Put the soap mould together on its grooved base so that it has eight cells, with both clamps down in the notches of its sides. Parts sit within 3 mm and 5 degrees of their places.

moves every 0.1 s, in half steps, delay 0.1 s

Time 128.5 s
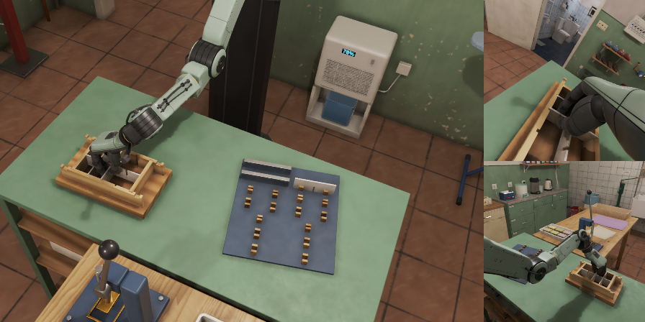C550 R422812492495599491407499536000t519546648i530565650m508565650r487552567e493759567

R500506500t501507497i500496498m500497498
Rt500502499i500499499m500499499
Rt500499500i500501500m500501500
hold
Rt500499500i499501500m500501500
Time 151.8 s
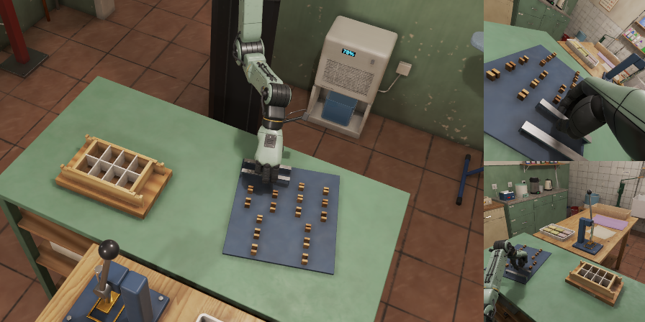C550 R547819502500600500483500401010t520542648i531572649m508571650r487548573e529786614

R500464500
R500470500r500501497
R500482500
R500492500i500496499r500501497
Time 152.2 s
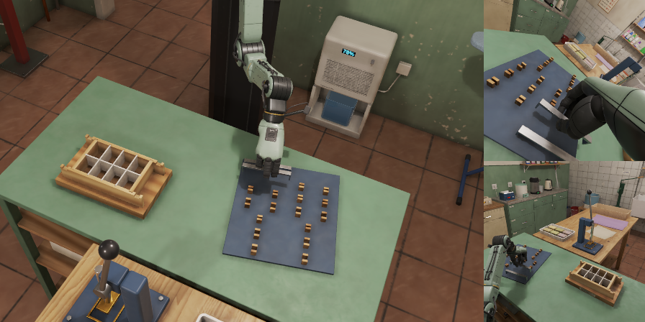C550 R547812502501600499483500401010t520542648i530572649m508570650r487549570e529786612

hold
hold
Rr499502499
R498500500
R484496498502494500500
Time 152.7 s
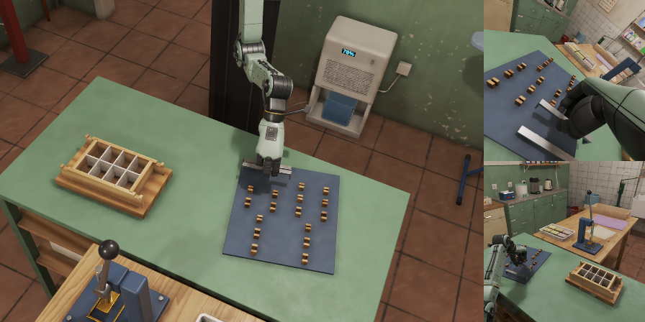C550 R547812502500600500483500401010t520542648i531571650m508570650r487551568e529786611

R468490494504486500500
R451482490504478500500
R435478490506472501500
R425476489506468501500
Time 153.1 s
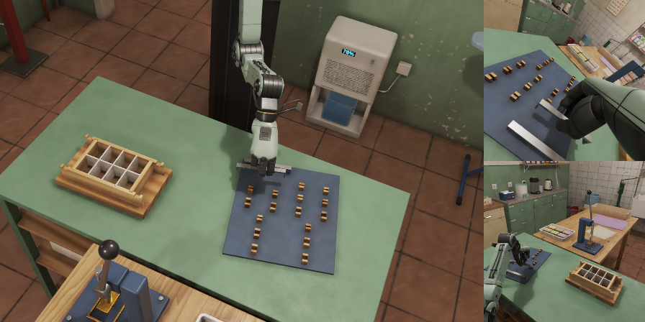C550 R541810501500600502494502400010t520542648i531571650m508570650r486552567e528785609

R421476488506466501500
R419474486508466501500
R421474486508466503500
R421476488508466503500
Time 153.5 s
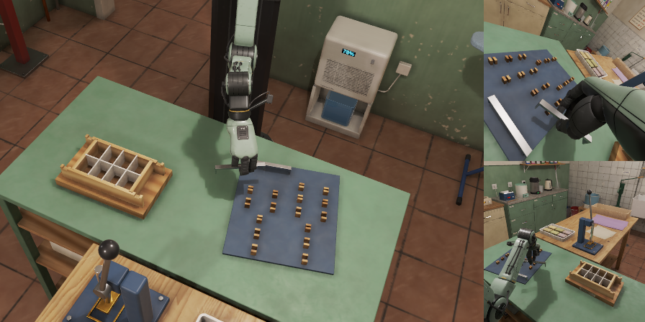C550 R524805499498600507519507402010t520542648i531571650m508570650r486552567e522783601

R421478488508466503500
R423482489508466503500
R423486489507466505500
R421492486505466505500
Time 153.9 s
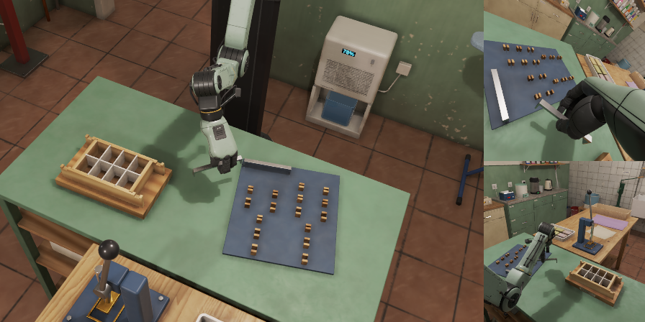C550 R506800497494599511544513411010t520542648i531571650m508570650r486552567e513778589

R421496486505466505500
R423500489505466507500
R423500489505466507500
R423498490505466507500
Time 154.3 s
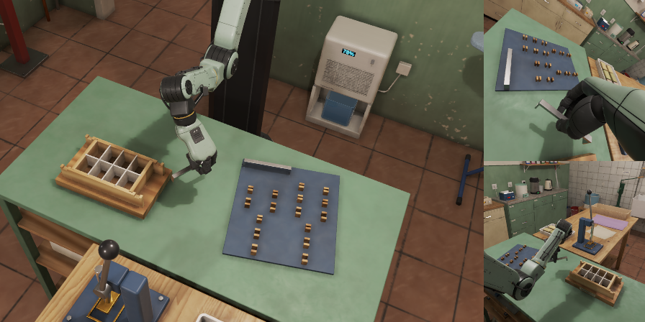C550 R488799494487598513566518427010t520542648i531571650m508570650r486552567e503771579

R423498489503466506500
R423500489503466506500
R425498489503466506500
R431498491501468506500
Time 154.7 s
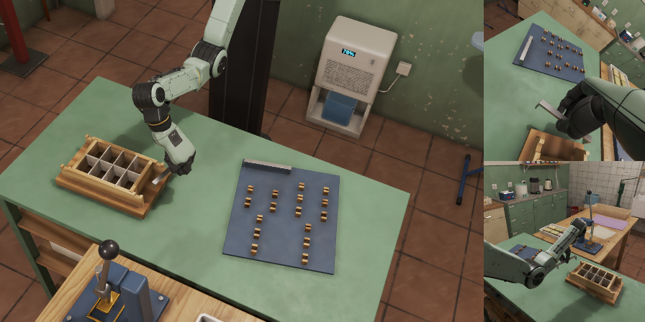C550 R471799492480597512582523447010t520542648i531571650m508570650r486552567e493761570

R438500492501472506500
R452504494501480506500
R470508496500486504500
R486512498500492504500
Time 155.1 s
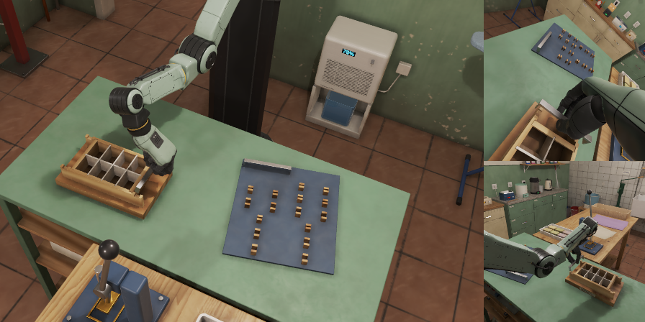C550 R457800490474596508590527466010t519542648i531571650m508570650r486552567e485752564

R494510499
R500508500
R500506500
hold
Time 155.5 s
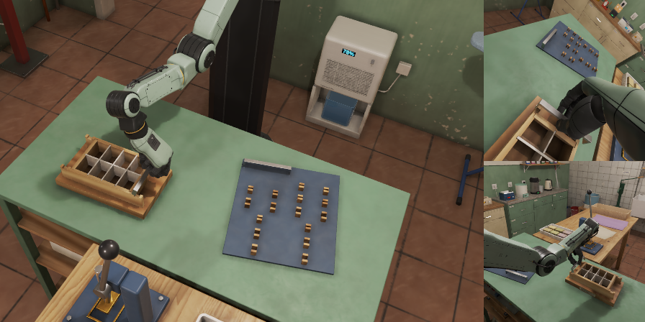C550 R455802490472596507591529469010t519542648i531571650m508570650r486552567e484751563

R500500500t499508497i499497499m500495497
hold
hold
R502506500500502500500
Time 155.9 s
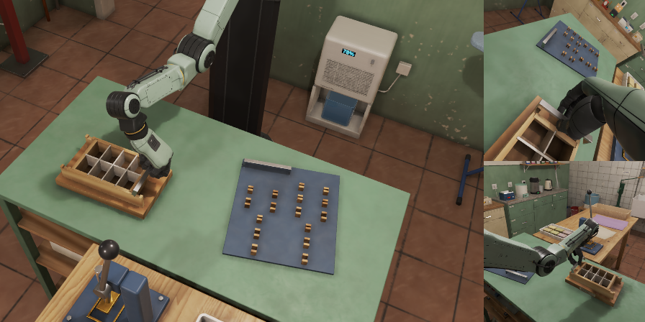C550 R455802490472596507591529469010t519542648i530571650m508570650r486552567e485751563

R504510500
R502510498500502502500
R500506498
R500504500
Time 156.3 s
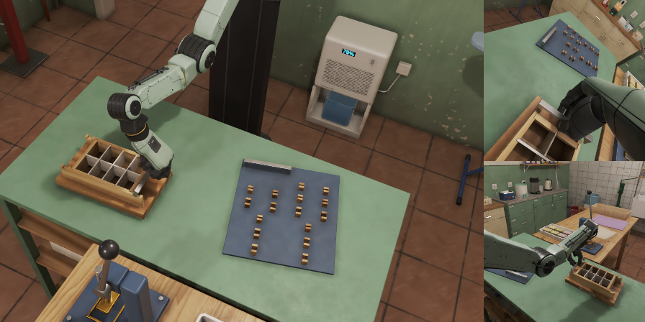C550 R455804490472596508590529468010t519542648i530571649m508570649r486552567e485752564

R500504500
R500504500
R500504500
R502504500
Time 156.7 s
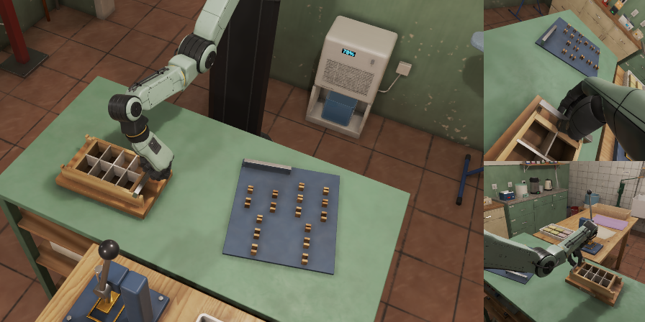C550 R455805490471595508590530468010t519542648i530571649m508571649r486552567e485752564

R502504500
R500504500
hold
hold
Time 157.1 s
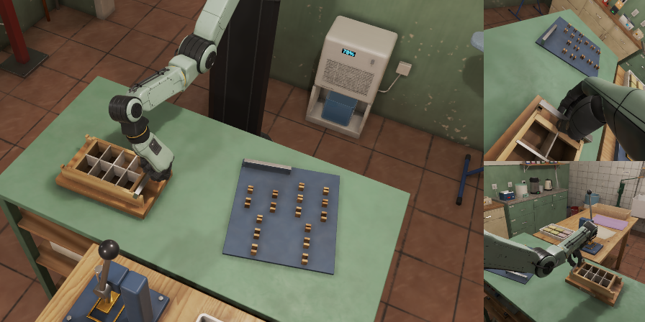C550 R455806490471595508590530468010t519542648i530571649m508571649r486552567e485752564

hold
R500506500500502498500
R498512500502502496500
R498512500
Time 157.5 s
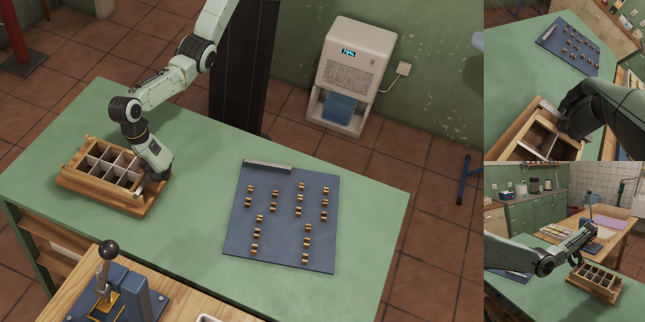C550 R455808490472596508590529467010t519542648i530571649m508570649r486552567e485752564

R500506500t500506499i500498500m499496499
Rt500502500i500499500m500499500
Rt500499500i500501500m500501500
R500502500
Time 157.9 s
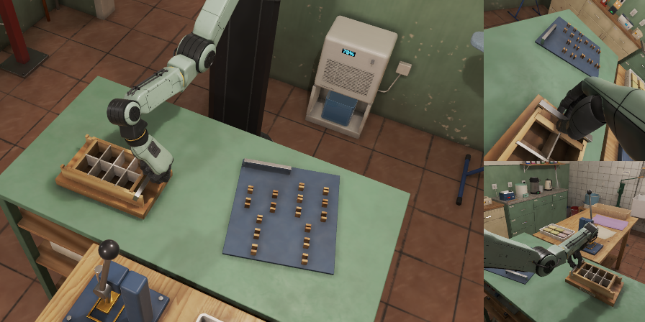C550 R455809490473596509590528467011t519541648i530572650m508571650r486552567e485751563

Rt500499499m500501499
Rt500499500i500501500
Rt500497500i500503500m500503500
Rt500495500m500504500
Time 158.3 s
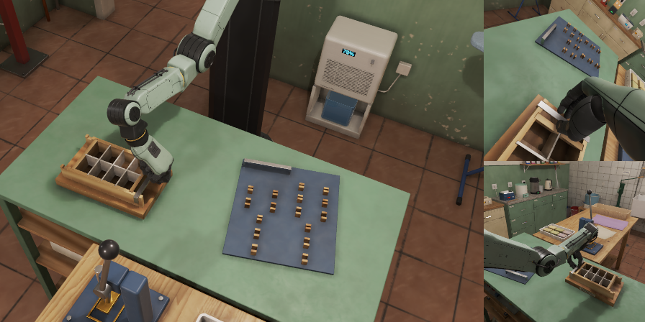C550 R455809490473596509590529467013t519540648i530573650m508572649r486552567e485751563

Rt500495500m500503500
Rt500498500i500502500m500503500r500499503
Rr500499506
Rt501499501
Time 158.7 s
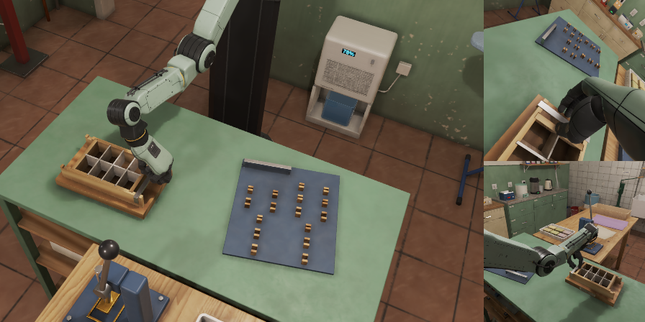C550 R455809490473596509590528467021t519536648i530576650m508576649r486551569e485751563

Ri500501500r501499506
Rr501499506
Rr500498505
R500496500r500498504
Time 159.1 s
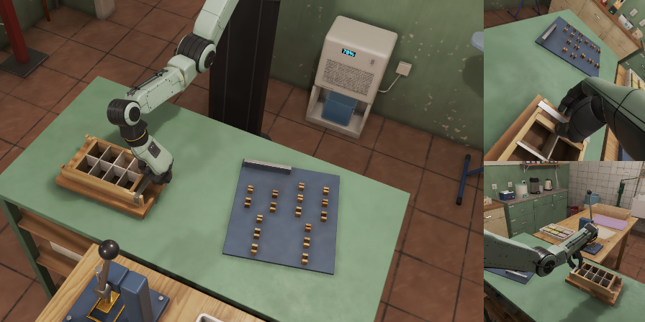C550 R455809490473596509590528467023t520535649i530577650m508577650r487550577e485751563

R500480502
R504464502500502500500
R525454507502512498500
R549454512503522494500
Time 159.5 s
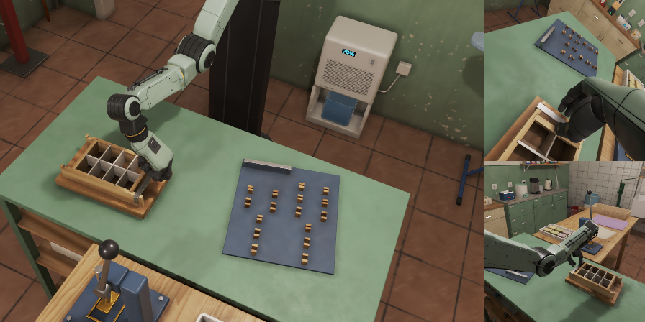C550 R456803490473596509589528465024t520535649i530577650m508577650r487548579e485751563

R567470516501530492500
R578488520501534490500
R580498522501536490500
R580502522501536490500
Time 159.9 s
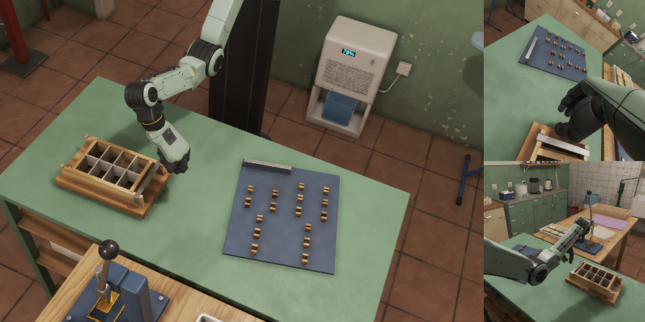C550 R471798494482597515581524446024t520535649i530577650m508577650r487548579e491760569

R580502522501536490500
R580500522501534490500
R578500522499534490500
R578502522497536490500
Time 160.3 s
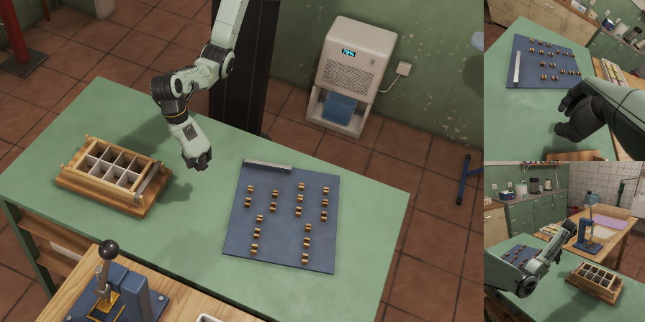C550 R489798499493598518564519426024t520535649i530577650m508577650r487548579e500770578

R578504522497534490500
R580508522497534492500
R580512524497534492500
R580516524495534491500
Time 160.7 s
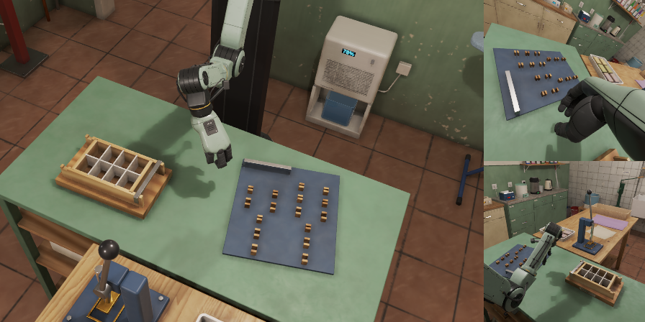C550 R507799503504599516543513411024t520535649i530577650m508577650r487548579e510778589

R578520524495534491500
R578524524495534491500
R580524524495534493500
R579524526493534493500
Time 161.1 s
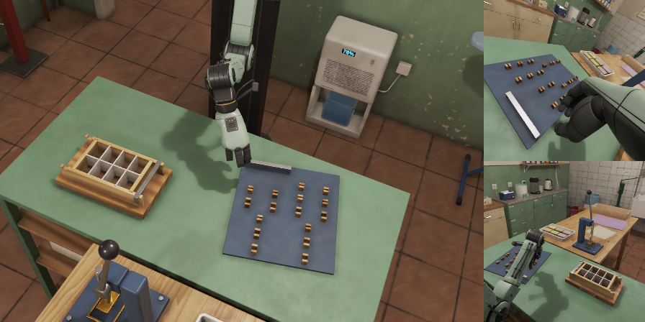C550 R525803508513599510518508402024t520535649i530577650m508577650r487548579e519784604

R578524524493534493500
R578526524493532493500
R568528520493528495500
R554532517494524497500
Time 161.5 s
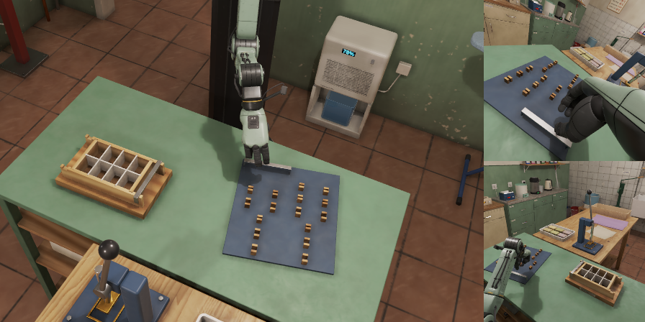C550 R543809513519598501493502400024t520535649i530577650m508577650r487548579e525787620

R535528510496514498500
R517522506498506498500
R506514503
R500508500
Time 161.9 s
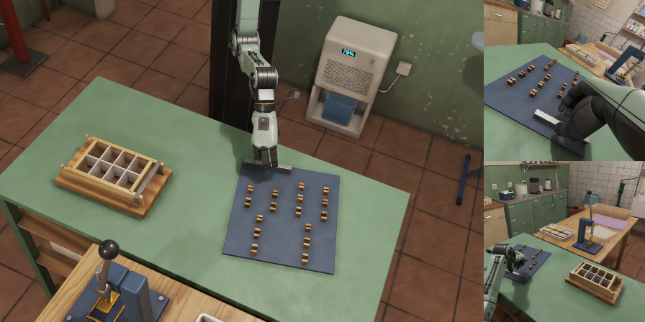C550 R549814515520598497484500401024t520535649i530577650m508577650r487548579e525788627

hold
hold
hold
R500512502
R500524502500502498500
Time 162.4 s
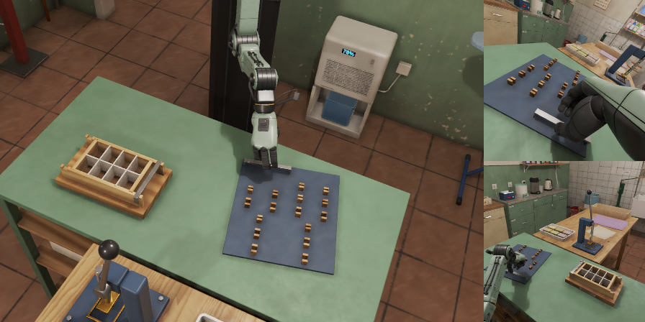C550 R549815514520598497484500401024t520535649i530577650m508577650r487548579e525788627

R500528502
R500526502500500500500
R500516500
R500508500
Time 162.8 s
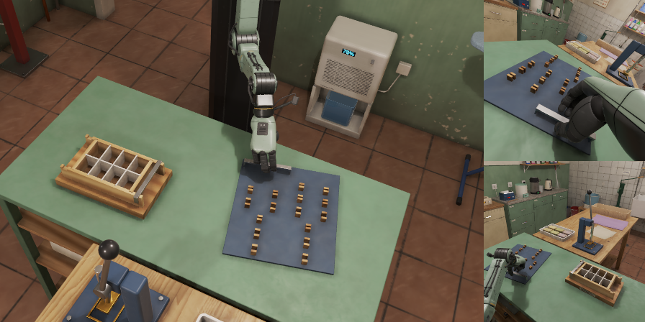C550 R549820515521598497483500401024t520535649i530577650m508577650r487548579e525788629

R500504500
hold
hold
Rt500502500i500499500m500499500
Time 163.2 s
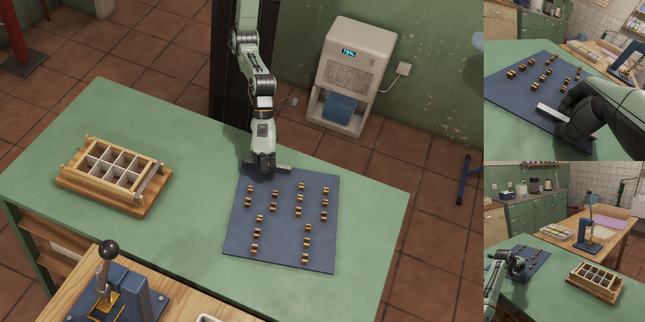C550 R549822515521598497483500401024t520535649i530577650m508577650r487548579e525788630

Rt500505500i500496500m500495500
Rt500505500i500492500
Rt500505500i500496500m500495500
Rt500505500i500496500m500495500
Ri500496500m500495500
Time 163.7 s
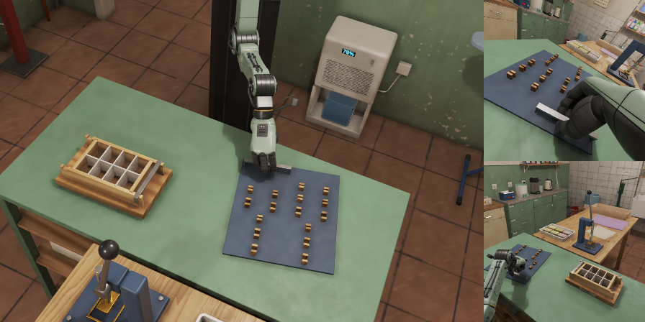C550 R549822515521598497483500401013t520540649i530572650m508572650r487548579e525788630

Rt500501500i500499500m500500499
Rt500505498i500498499m500499499r500500498
Rt501510496i499497498m499498498r500500496
Ri499496498m499496498
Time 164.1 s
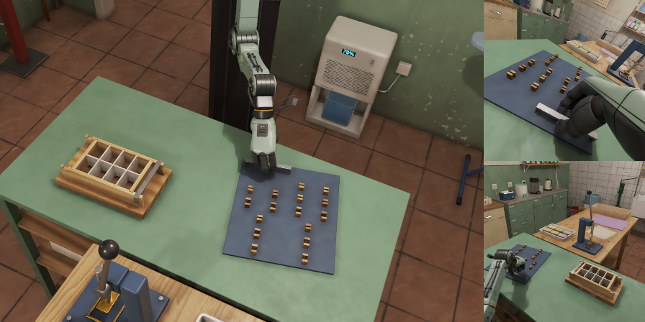C550 R549822515521598497483500401011t520541649i531571650m508571650r487548578e525788630

Rt501509497i499494498m499495498r500500496
R500498500r500500497
R500494500r500500497
R500484500r500501497
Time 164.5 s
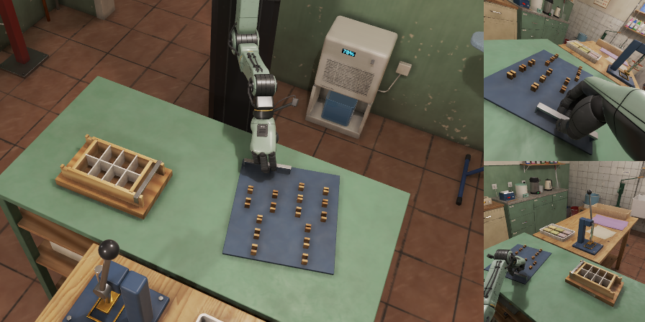C550 R549821515521598497483500401010t520542648i531571650m508571649r487548574e525788630

R500474500
R500466500r500501497
R500462498
R500472500r500501497
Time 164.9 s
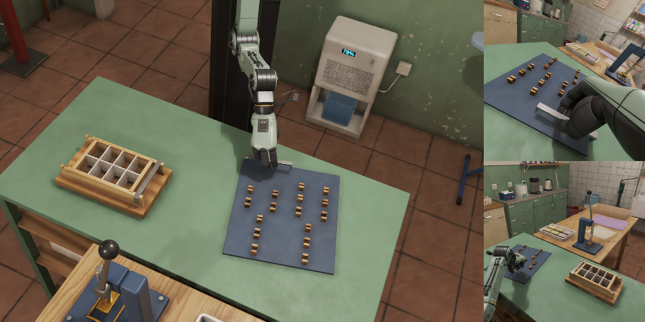C550 R549815515521598496483500401010t520542648i531570650m508571649r487549570e525788628

R500484500
R500492500
Rt500509498r500502499
hold
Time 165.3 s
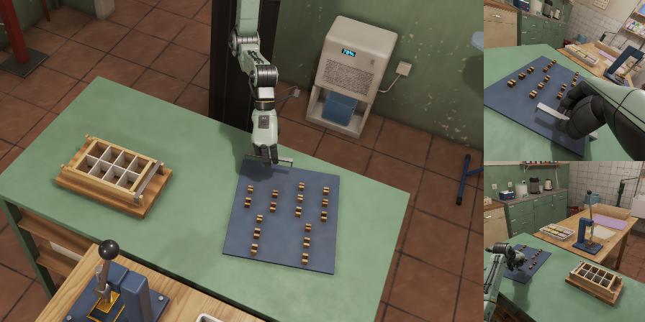C550 R549812515521598497483500401010t520542648i531570650m508571649r487550568e525788627

hold
R482496500502506500500
R460490497502514500500
R434484496502522498500
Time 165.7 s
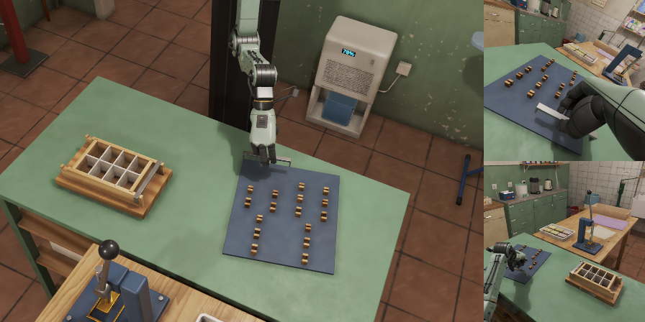C550 R546811515521598497480501402010t519542648i530570649m508571649r486552567e525788627

R414480495504528499500
R404478494506532501500
R400476496506532501500
R398476496506534499500
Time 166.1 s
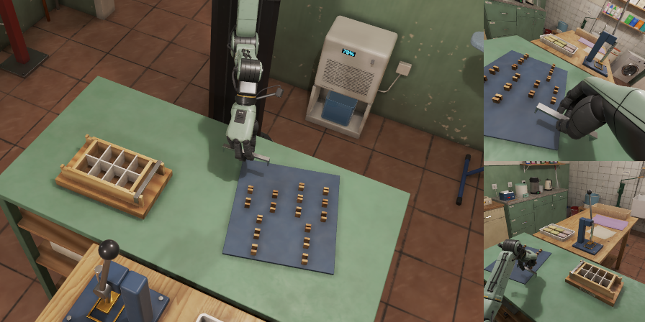C550 R527807514521598495459504409010t519542648i530570649m508571649r486552567e525787624

R398476494506534499500
R398476494504534500500
R396478495504534500500
R396482495506534499500
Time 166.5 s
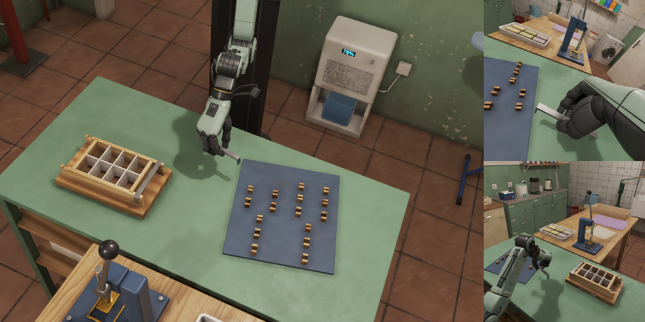C550 R505802513522597493438508422010t519542648i530570649m508571649r486552567e522787618

R396484495506534499500
R396490493504536499500
R394496493504536499500
R394500495504534499500
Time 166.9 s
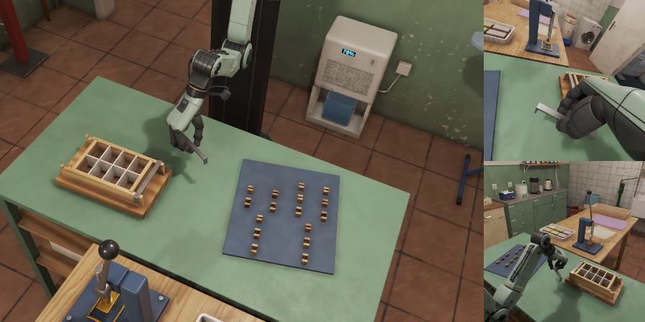C550 R482799512522597491420513442010t519542648i530570649m508571649r486552567e517785609

R394500495504534499500
R396500495504536497500
R394498495502536496500
R394498495502536498500
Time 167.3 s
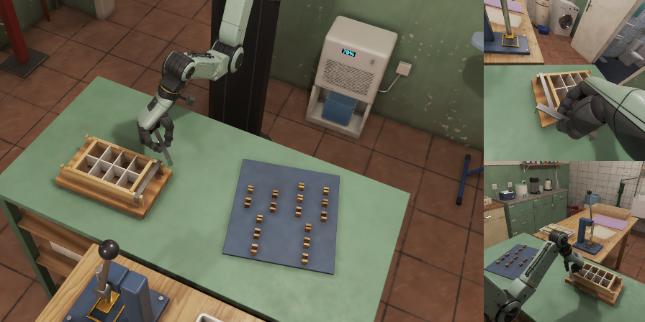C550 R458799511523597488408518465010t519542648i530570649m508571649r486552567e509782600

R396500495502534498500
R396500495502534496500
R396500495500536496500t502509498
R396498495500536498500
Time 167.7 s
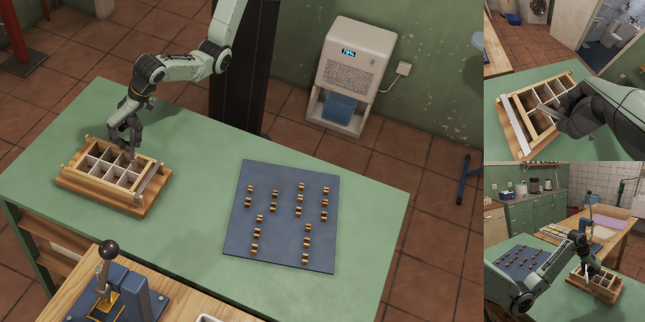C550 R435799510523596483403522491010t519542648i530570649m508571649r486552567e498776591

R396498495500534498500
R396498493500534496500
R396500495500536496500
R402500496500534498500
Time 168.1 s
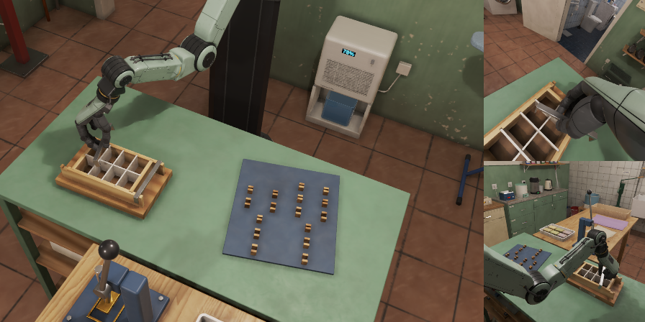C550 R412799509522595478405526516010t520542649i530570649m508571649r486552567e485767583

R414500495498528498500
R436504496498522500500
R460508497500514500500
R482512498500508502500
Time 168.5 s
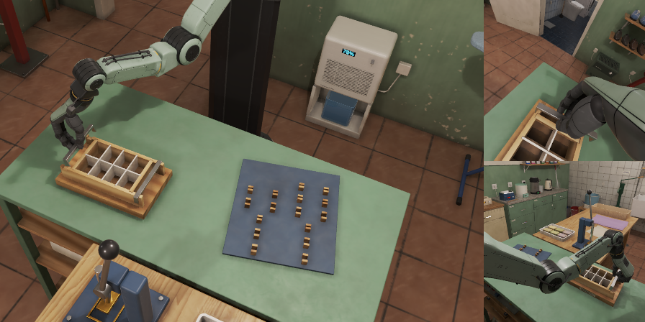C550 R395800508520594473410528534010t520542649i530570649m508571649r486552567e473756577

R494512499
R500510500
R500504500
hold
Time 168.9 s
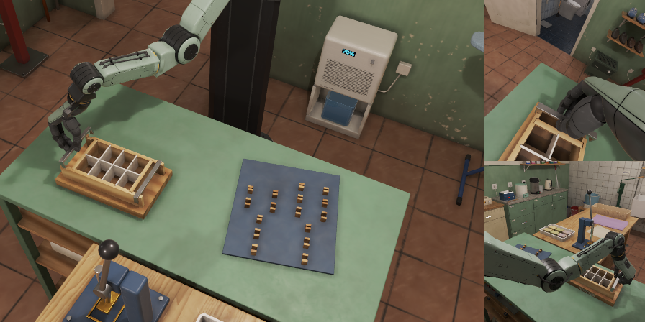C550 R393802508518594473411528536010t520542649i530570649m508571649r486552567e472754577

hold
R500500498
hold
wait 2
R500504500497500490500
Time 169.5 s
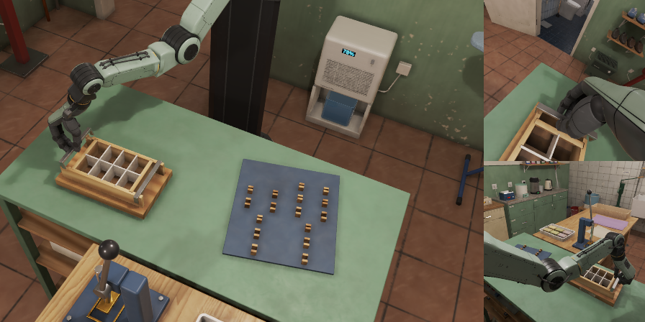C550 R393803508518594473411528536010t520542649i530570649m508571649r486552567e472754577

R500510502494500481500
R498508502496500487500
R498506502
R500504500
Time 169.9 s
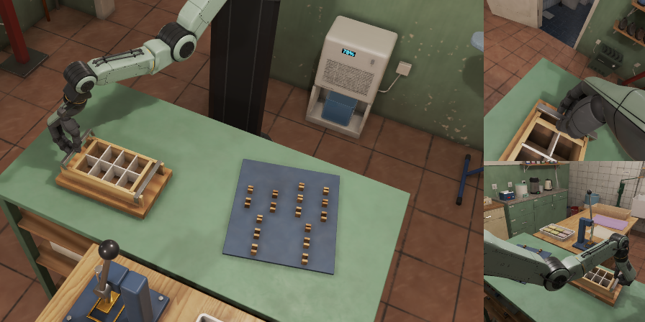C550 R393804508526592470414536535010t520542649i530570649m508571649r486552567e469752577

R502504500
R502504500
R500504500
R500504500
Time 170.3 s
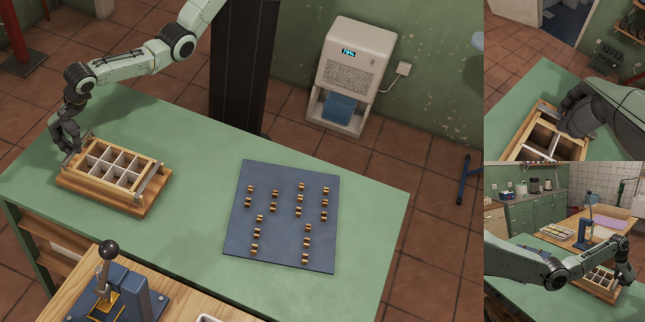C550 R394805508526592470414536535010t520542649i530570649m508571649r486552567e469752577

R500504500
R502504500
hold
R500500500
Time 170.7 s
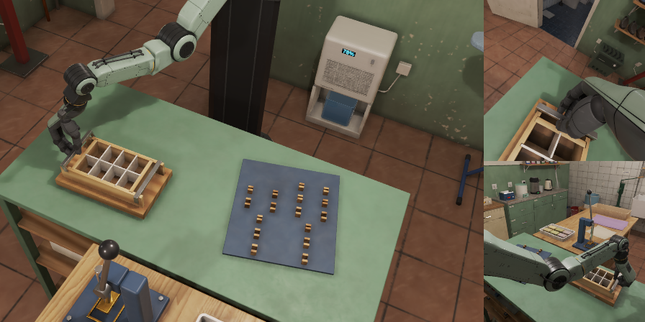C550 R394806508526592470414536535010t520542649i530570649m508571649r486552567e469752577

hold
R500500500
hold
R500500500
R500506502496500498500
R498512502495498495500
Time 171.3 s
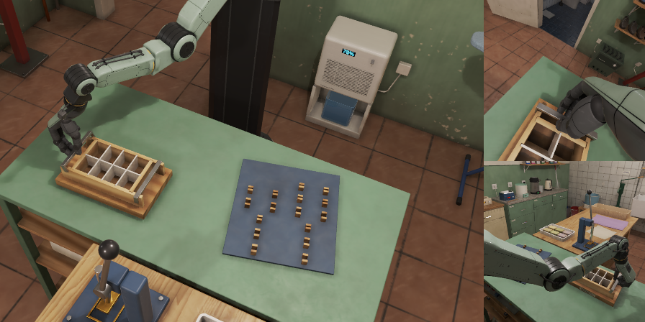C550 R394807508526592470414536535010t520542649i530570649m508571649r486552567e469752577

R500514502
R500508502t501507498i499496499m500497499
R500504500t500503500i500499500m500499500
Rt500499500i500501500m500501500
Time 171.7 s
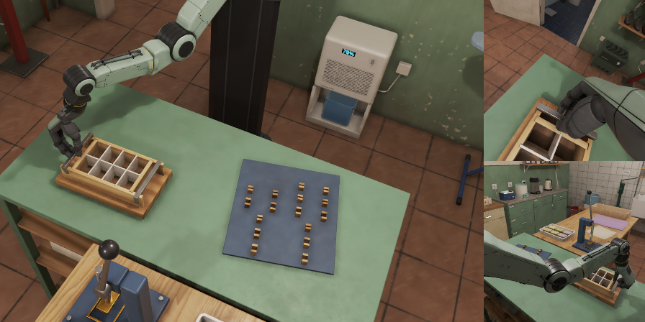C550 R393809508528590468414539534010t520542649i530570650m508571649r486552567e468753578

hold
Rt500498500
Ri500501500m500501500
Rt500496500i500503500m500503500
Rt500492500i500506500m500506500r500498503
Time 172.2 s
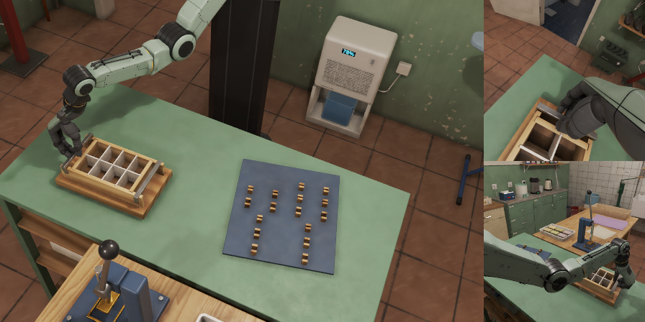C550 R393809508528590468414539534012t519541649i531572650m508572650r486552567e468752578

Rt500491500m500505500r500497507
Rt500496500i500503500m500503500r500497508
Rt500500499r500498508
Rt500502500r500499506
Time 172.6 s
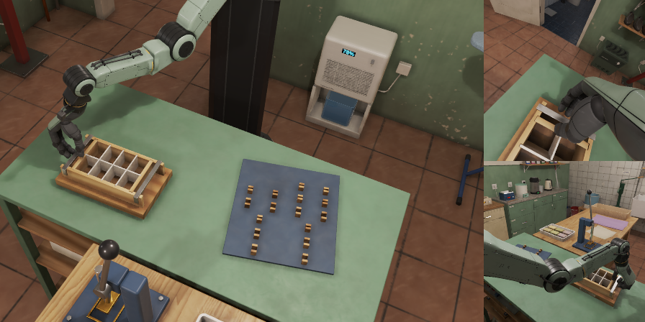C550 R393809508528590468414539534026t519533649i531578650m508578650r487549573e468752578

Rr500500504
hold
hold
R500482500
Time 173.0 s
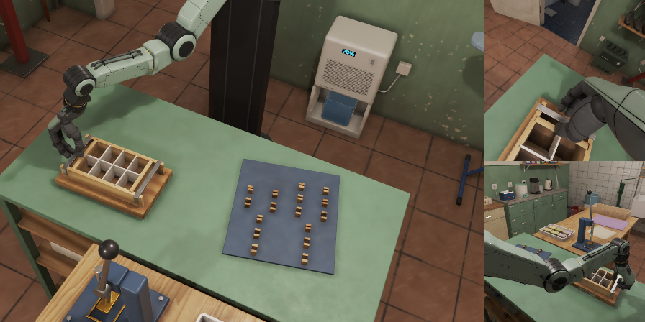C550 R393809508528590468414539534024t519534649i531578650m508578650r487548579e468752578

R504462500t500498500i500502500m500502500
R522448501502494502500t500494500i500506500m500505500
R544442501505486505500t500491500i500509500m500509500
R564450502509480507500t500489500i500511500m500511500
